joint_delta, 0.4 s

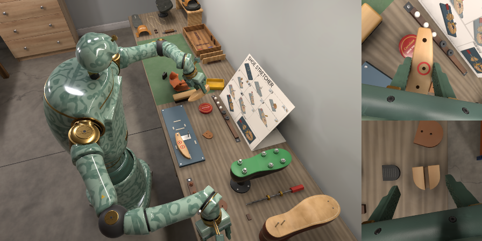R joints 84 66 -73 85 93 -103 -65, 565 -527 81, 17 -34 -93, -90 -44 -1, 80. L joints 88 41 -67 114 104 -123 -24, 555 186 162, 40 4 -91, 70 -66 28, 36. Torso joints 229. Base. Camera 474 -766 1015, -3 66 -75, 100 -1 -4

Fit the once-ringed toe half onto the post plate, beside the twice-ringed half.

R491483498434472511521500 L628282335355649468887464 B500500500
